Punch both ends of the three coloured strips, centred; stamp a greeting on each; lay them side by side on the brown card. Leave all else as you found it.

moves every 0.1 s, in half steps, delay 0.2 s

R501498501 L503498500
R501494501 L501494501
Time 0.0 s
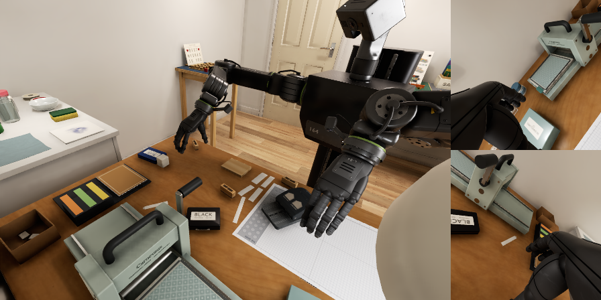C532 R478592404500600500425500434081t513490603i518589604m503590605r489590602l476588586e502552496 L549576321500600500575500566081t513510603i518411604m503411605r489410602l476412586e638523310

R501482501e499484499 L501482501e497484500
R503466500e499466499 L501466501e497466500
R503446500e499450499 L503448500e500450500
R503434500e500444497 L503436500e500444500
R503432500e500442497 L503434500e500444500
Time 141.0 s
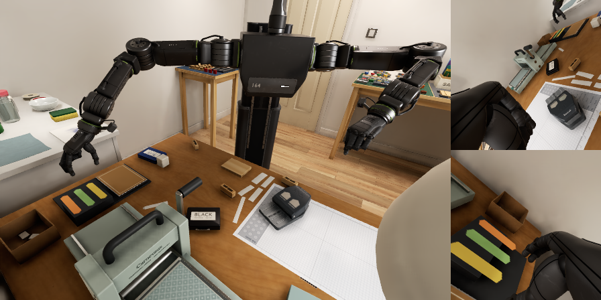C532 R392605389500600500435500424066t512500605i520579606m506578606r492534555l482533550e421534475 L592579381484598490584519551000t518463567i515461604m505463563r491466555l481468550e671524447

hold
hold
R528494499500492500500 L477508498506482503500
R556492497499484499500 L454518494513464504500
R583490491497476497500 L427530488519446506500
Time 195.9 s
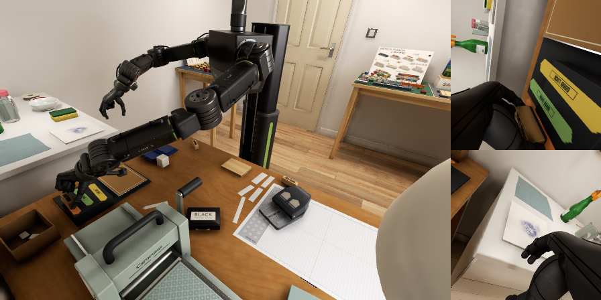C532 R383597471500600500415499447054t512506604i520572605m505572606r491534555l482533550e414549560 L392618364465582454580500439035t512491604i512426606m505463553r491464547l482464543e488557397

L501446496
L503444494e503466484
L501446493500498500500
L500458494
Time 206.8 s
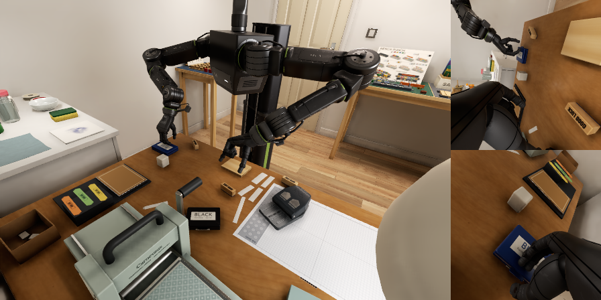C532 R444621463514597521445525420025t513520604i520557605m505558605r492534556l482533550e414550536 L509600390460582458572500430048t513502605i512419605m505463563r492466555l482467550e601530419

R496460504499498499500t500496500i501507501m500505501
R478450504483500495500t500491500i500512500m500510500
R458458505466502490500t500486500i500514500m500514500
R438480506448504489500t500483500i500515500m500516500e497512613
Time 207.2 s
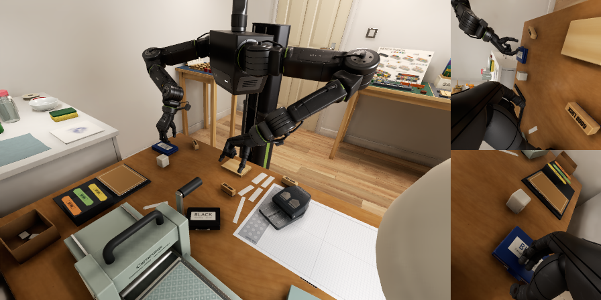C532 R444618463515597520446525420031t513518604i520562605m505561605r492534556l482533550e414549537 L509600390460582459572500430048t513502605i512419605m505463563r492466555l482467550e601530418

R428500508441506485500t500482500i500516500m500516500e509530621
R430512507443508486500t500485499m500514499e518540608
R441514506451510488500i499506500m500509500e522540587
R462510506468506493500i500504500
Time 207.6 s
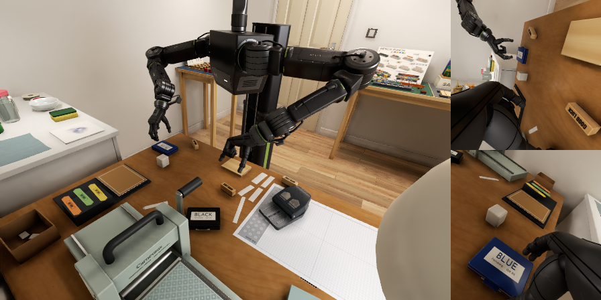C532 R434615463522597493445506417071t513498605i520582606m505581606r492534556l482533550e413550553 L509600390460582458572500430048t513502605i512419605m505463563r492466555l482467550e601530419

Rt500498500
R494502503493502499500
hold
hold
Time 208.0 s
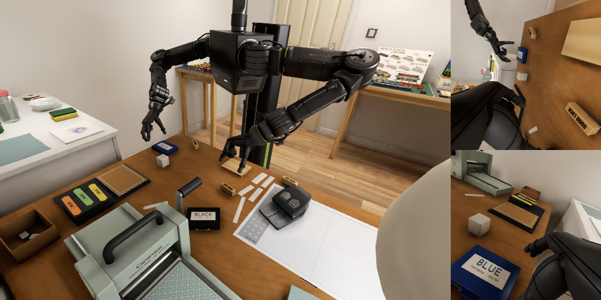C532 R427616463526593475443494418081t513491604i520586605m505588606r492534556l482533550e416554564 L509600390460582458572500430048t513502605i512419605m505463563r492466555l482467550e601530418

R501498501500500500500
hold
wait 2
R506516500
R510532498500502500500
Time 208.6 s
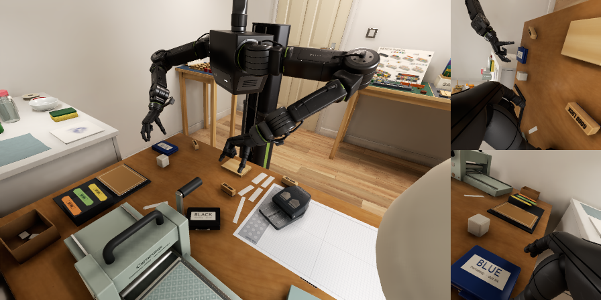C532 R427616463526593474442494419081t513491604i520586605m505588606r492534556l482533550e416555564 L509600390460582458572500430048t513502605i512419605m505463563r492466555l482467550e601530418

R512540495
R514538494
R511534494
R511530494
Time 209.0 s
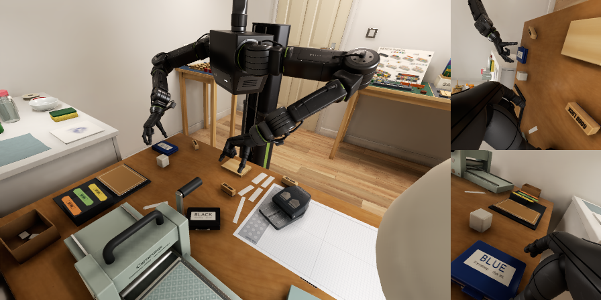C532 R429621462526593474441494419081t513491604i520586605m505588606r492534556l482533550e417558563 L509600390460582458572500430048t513502605i512419605m505463563r492466555l482467550e601530418

R508520497
hold
R501502501
Rt500503501i500499500m500498500
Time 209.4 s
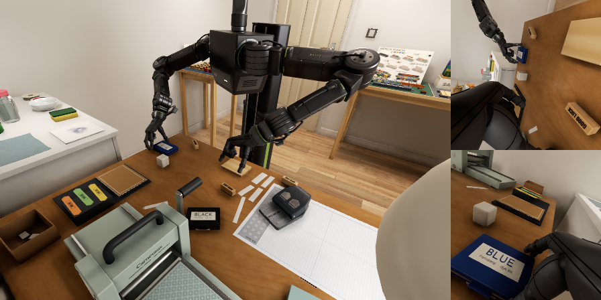C532 R430626461526593474441494419081t513491604i520586605m505588606r492534556l482533550e419563561 L509600390460582458572500430048t513502605i512419605m505463563r492466555l482467550e601530418

Rt500508501i500493500m500492500
Rt500512501i500491500m500489500
Rt500511500i500493499m500489500
Rt500499500i500504500m500501500
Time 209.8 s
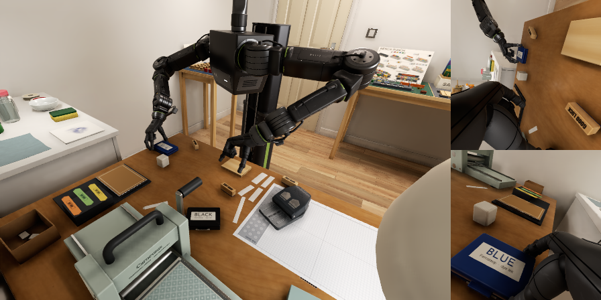C532 R430626460526593474441494419072t513497605i520580607m505583606r492534556l482533550e419563561 L509600390460582458572500430048t513502605i512419605m505463563r492466555l482467550e601530418

Rt500505501i500500501m500499500r500500499l501500499
Rt500513502i499496501m500495500r500500497l501500498
Rt501518501i499492500m500492499
Rt501516501r500500498l501500498
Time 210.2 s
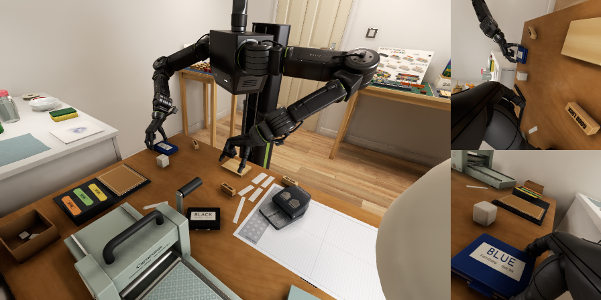C532 R430626460526593474441494419068t513500605i520580606m505580606r492534555l482533550e419563561 L509600390460582458572500430048t513502605i512419605m505463563r492466555l482467550e601530418

Rt500516500i500492500m500491499r500500498l501500498
Rm500490500r500500498
Rr500500498l500500498
Rm500491500r500500498l500500498
hold
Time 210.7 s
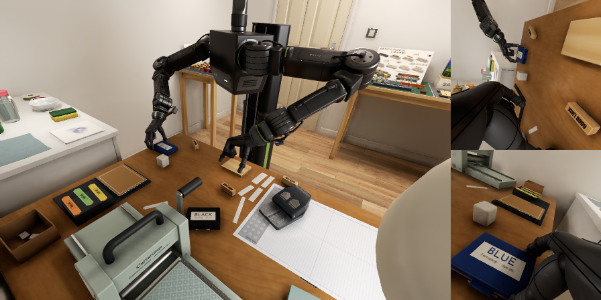C532 R430626460526593474441494419065t513501605i520579606m505579605r492534552l483533547e419563561 L509600390460582458572500430048t513502605i512419605m505463563r492466555l482467550e601530418

Rr500500498l500501498
hold
R500498500
R491498486500498500500t501517500r500501499l500501499
R480498471500494500500
R471500460500490500500
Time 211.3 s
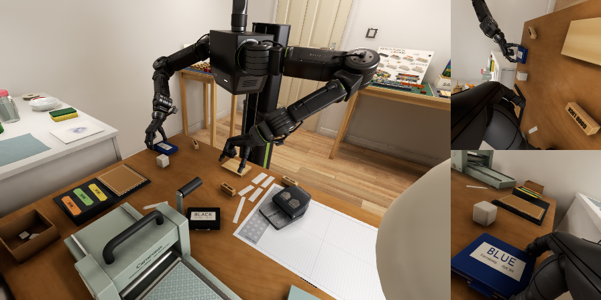C532 R430626460526593474441494419065t512501605i520578606m505579605r492534549l482534544e419563561 L509600390460582458572500430048t513502605i512419605m505463563r492466555l482467550e601530418

R468500455500490500500e483472447
R466498454499490501500r499501499e484468443
R466498454499490501500e485466438
R468498455499490501500e490466440
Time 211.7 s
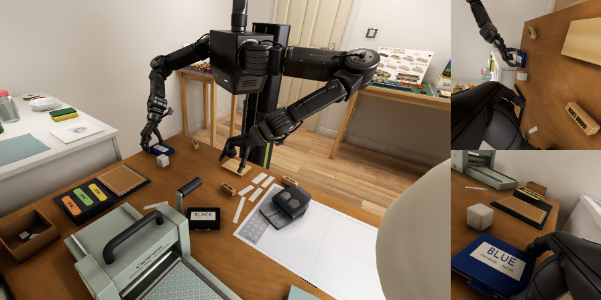C532 R426627455527593476445494417065t513500605i520578606m505578605r492535548l482535543e417560555 L509600390460582458572500430048t513502605i512419605m505463563r492466555l482467550e601530418

R470498459500490500500t499513501i500495501m500494500e493468442
R479498473t500504500i500498500m500498500e496478459
R488498486t500499500i500501500m500501500e497486479
R497498497499500501500t500499500m500501500
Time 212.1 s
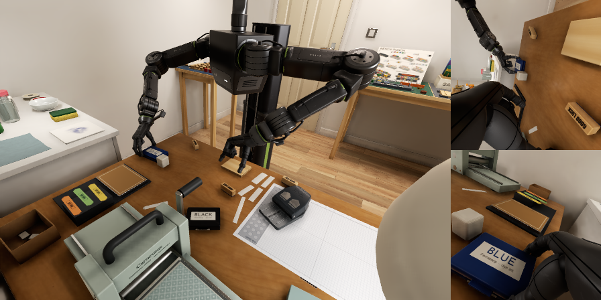C532 R421626447528593477450494414065t513500605i520579606m505579605r491535547l482535543e415554544 L509600390460582458572500430048t513502605i512419605m505463563r492466555l482467550e601530419

Rt500499500i500502500m500502500
Rt500498500i500502500m500503500
Rt500495500i500505500m500506500r500500501l500500501
Ri500505500l501498502
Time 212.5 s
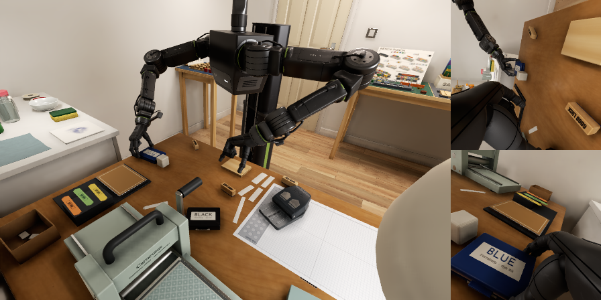C532 R419626445528593477451494413069t513498605i520580606m505580605r491535547l482535543e414553542 L509600390460582458572500430048t513502605i512419605m505463563r492466555l482467550e601530419

R500498503r500499505l500499504
Rt500499500r500499504l500499503
Rt500499500m500501500
Rr500500502l500500501
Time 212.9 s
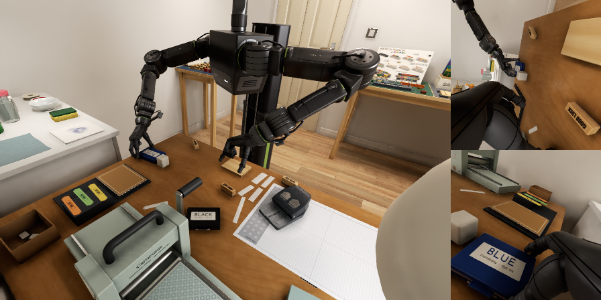C532 R419626445528593477451494413080t513494604i520586605m505586606r491535549l482533545e414553542 L509600390460582459572500430048t513502605i512419605m505463563r492466555l482467550e601530419

Rl500500501
Rr500500502l501500501
R500496503r500500502l501500501
R493476507l501500501
R488452513l500500501
R482436516r500500501l500500502
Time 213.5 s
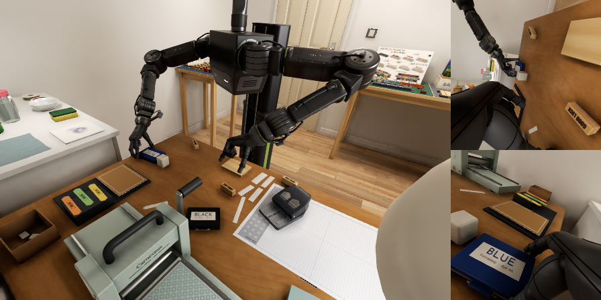C532 R419626445528593477451494413081t513493604i520586605m505587606r491534554l482533548e414553542 L509600390460582458572500430048t513502605i512419605m505463563r492466555l482467550e601530419

R481434518
R488454513
hold
R499492504
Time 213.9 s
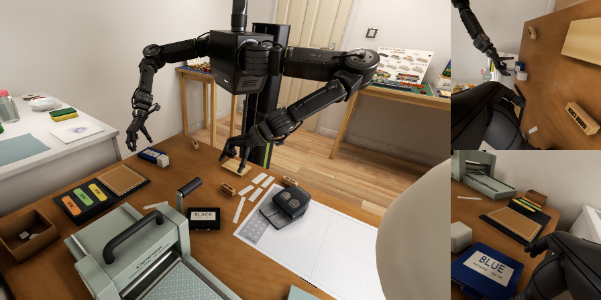C532 R417618447528593477451493413081t513493604i520586605m505587606r491534555l482533550e412546545 L509600390460582458572500430048t513502605i512419605m505463563r492466555l482467550e601530419

hold
hold
hold
R496484529502500504500t500506500i500496500m500495500
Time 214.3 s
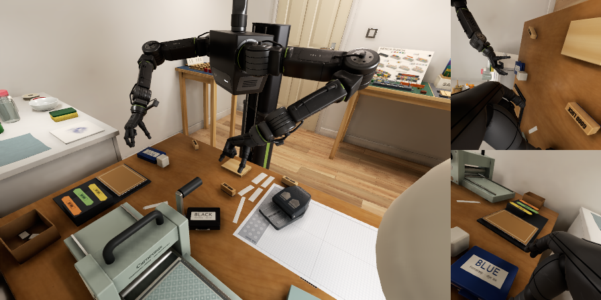C532 R416615448528593477451494413081t513493604i520586605m505587606r491534555l482533550e412543546 L509600390460582459572500430048t513502605i512419605m505463563r492466555l482467550e601530419

R489470557505500510500t500512500i500490500m500490500
R481452590509500517500t500512500i500490500m500489500e497450581
R476442610511500521500t500511500i500490500m500489500e502436596
R475436620512500522500t500512500i500489500m500488500
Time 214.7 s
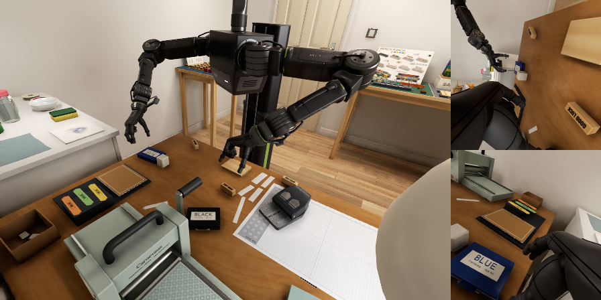C532 R414612453525594479451493413065t513501605i520578606m505579606r491534555l482533550e412541549 L509600390460582459572500430048t513502605i512419605m505463563r492466555l482467550e601530419

R474436625512500522500t500513500i500490500m500488500
R475440626512504519500t500511500i500490500m500488500
R474448630514510518500t500501500i500499500m500498500
R472460633512520514500t500507499i499495499m500496499r500500499l500500499e550472621
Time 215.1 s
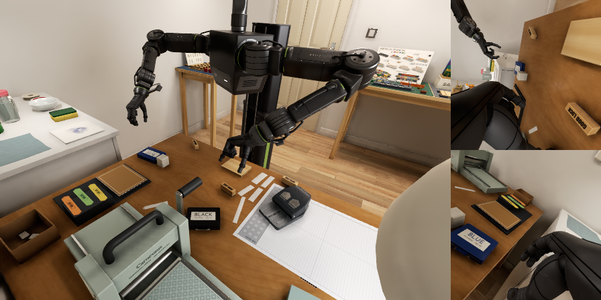C532 R409602473512598485452493413037t513516605i520566606m505565606r491534555l482533550e413531566 L509600390460582459572500430048t513502605i512419605m505463563r492466555l482467550e601530419

R470472638510532509500t500503500i500495500m500496500r500499500l501500500e558484614
R469484639507542504500t500504499i500495499m500496499
R469490639506548503500t499500500i500499500m500499500
R469494639507552501500t500499500i500499500m500499500
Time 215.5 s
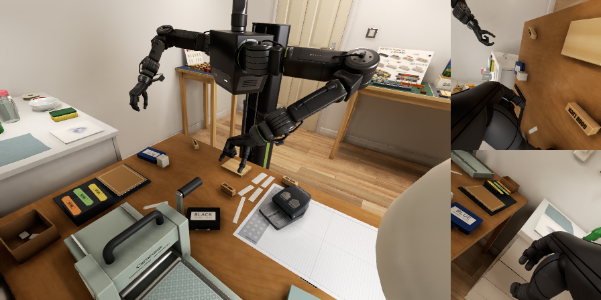C532 R404595495503599490442494419025t513521604i520559605m505559605r491534555l482533550e421526586 L509600390460582459572500430048t513502605i512419605m505463563r492466555l482467550e601530418

R469496642507554501500
R469496642507554498500
R468496640507554498500
R468496640507554498500
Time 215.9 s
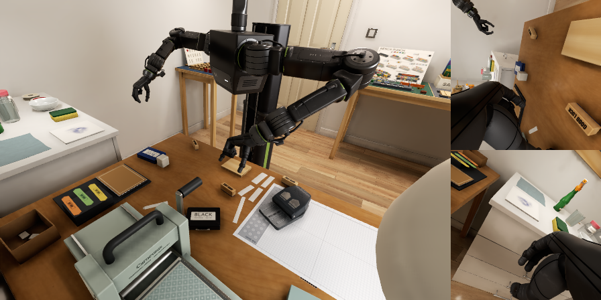C532 R398594518500600492421495440024t513521604i520558605m505557605r491533556l483533550e434529604 L509600390460582458572500430048t513502605i512419605m505463563r492466555l482467550e601530418

R468496640506554500500
R468498640506554500500
R466496642507556498500e576526536
R465496641506556497500e567528528
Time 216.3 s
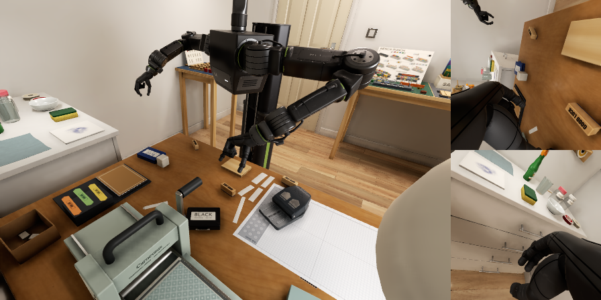C532 R392593545499600496405497470024t513521604i520558605m505557605r491533556l483533550e452534618 L509600390460582458572500430048t513502605i512419605m505463563r492466555l482467550e601530418

R466496636506554497500
R471498619506546497500
R478498596504538498500
R486498560504524498500
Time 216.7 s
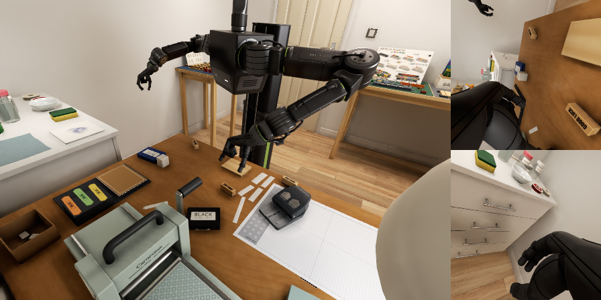C532 R387593565499600498400499497024t513521604i520558605m505557605r491533556l483533550e461538621 L509599390460582458572500430048t513502605i512419605m505463563r492466555l482467550e601530418

hold
hold
R500500503
hold
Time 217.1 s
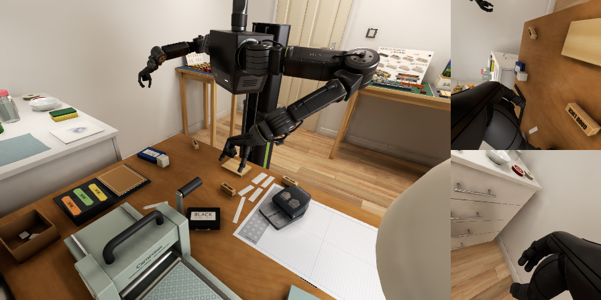C532 R385593575500600500401500510024t513521604i520558605m505557605r491533556l483533550e464539622 L509599390460582458572500430048t513502605i512419605m505463563r492466555l482467550e601530418

hold
hold
hold
R500500497
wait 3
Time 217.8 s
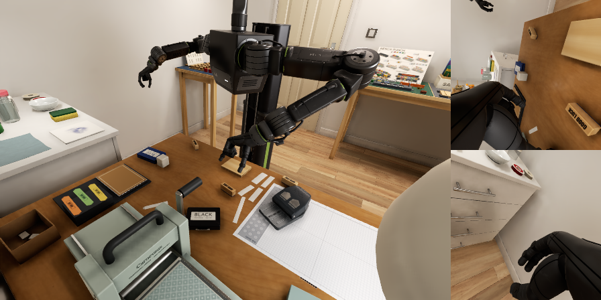C532 R385593575500600500401500511024t513521604i520558605m505557605r491533556l483533550e464539622 L509599390460582458572500430048t513502605i512419605m505463563r492466555l482467550e601529418

B500500501
B498500508
B494501520
B489502536
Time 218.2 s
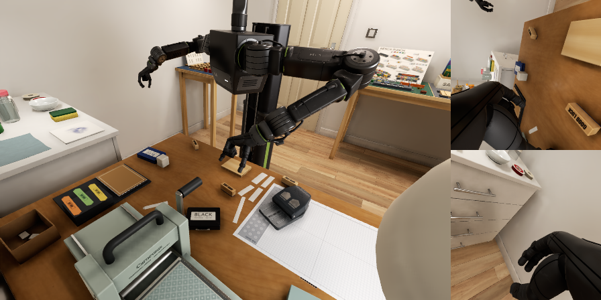C532 R385593574500600500401500510024t513521604i520558605m505557605r491533556l483533550e464538622 L509599390460582458572500430048t513502605i512419605m505463563r492466555l482467550e601529418

L504500501501500501500 B485502550
B481502561
B479502569
B477503575
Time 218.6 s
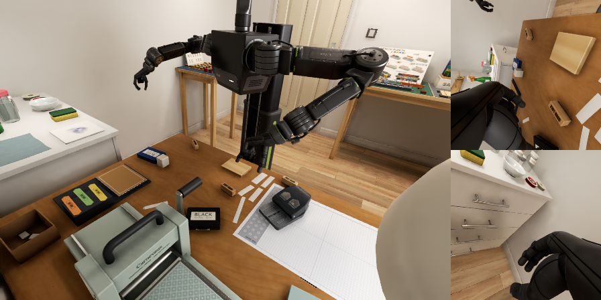C532 R383593560500600500400500499024t513521604i520558605m505557605r491533556l483533550e458538617 L527600390465582454579500439048t513502605i512419605m505463563r492466555l482467550e613530427

B477503577
B477503576
B479502571
R500500500 B481502563
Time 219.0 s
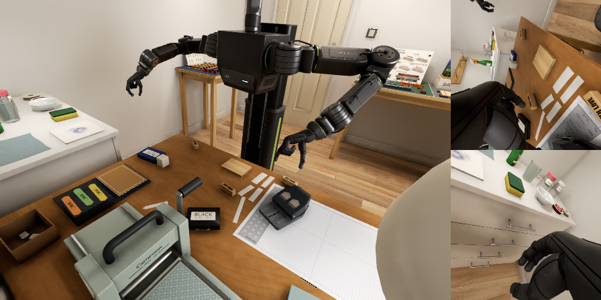C532 R384593531500600500402500478024t513521604i520558605m505557605r491533556l483533550e446538604 L561600396475582448590500457048t513502605i512419605m505463563r492466555l482467550e637530450

B485502551
B489501538
B493501524
B497500511
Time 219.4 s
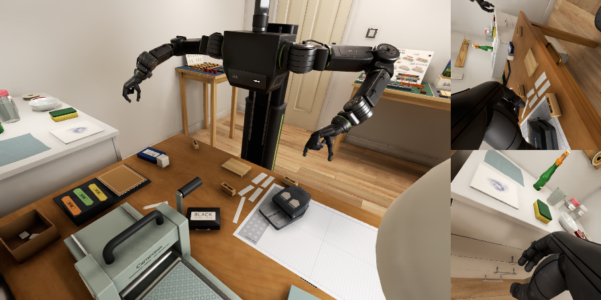C532 R390593510500600500408500462024t513521604i520558605m505557605r491533556l483533550e437538590 L587600407484582445596500473048t513502605i512419605m505463563r492466555l482467550e653530474

B502501511
B507501522
B511503538
B515504552
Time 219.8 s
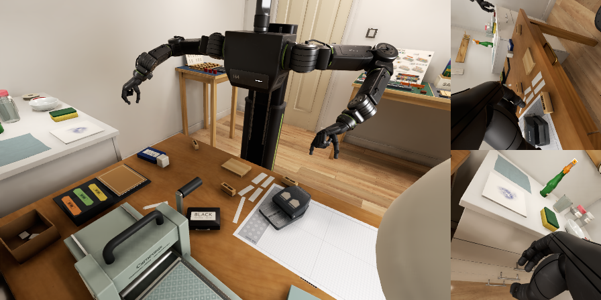C532 R391593503500600500409500458024t513521604i520558605m505557605r491533556l483533550e435538586 L592599409487582444597500477048t513502605i512419605m505463563r492466555l482467550e656530480

B518505563
B520505571
B521505575
B521505577
